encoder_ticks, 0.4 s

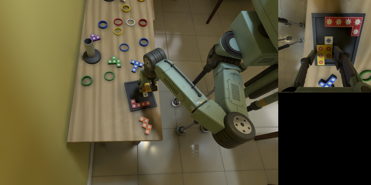R joints -75 104 84 135 -103 -85 21, 557 36 38, 0 1 -100, 99 15 0, 54. Torso joints 605. Base. Camera 699 395 809, -12 -39 -91, -99 9 9
1190,3226,3006,3589,871,1085,2293,54,605,0,0,2048

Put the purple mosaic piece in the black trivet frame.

1293,3271,2989,3520,819,1084,2171,63,605,0,0,2048
